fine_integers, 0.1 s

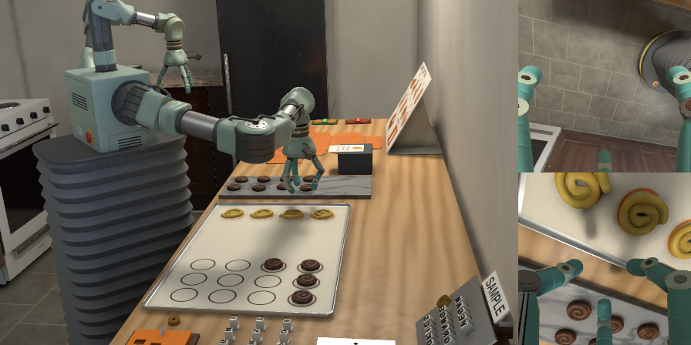R 415 -397 65, -1 0 -100, -67 74 1, 57, tips 0 -36 147, 32 18 147, -32 18 147. L 441 441 247, 0 0 -100, 0 -100 0, 142, tips 0 82 147, 71 -41 147, -71 -41 147. Base. Camera -541 -1781 651, 49 82 -31, 85 -53 -7
41548,-39683,6489,11231,-29282,-107,5650,0,-3613,14666,3159,1792,14662,-3166,1778,14659,44141,44064,24669,-31412,-5,31,14210,0,8201,14657,7109,-4106,14652,-7109,-4104,14653,0,0,0

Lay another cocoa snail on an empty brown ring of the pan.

47185,-34035,6249,11255,-29299,-52,5655,0,-3564,14663,3096,1768,14652,-3130,1756,14650,44126,44088,24654,-31423,-3,15,14210,0,8202,14656,7109,-4106,14652,-7109,-4105,14653,3,8,0
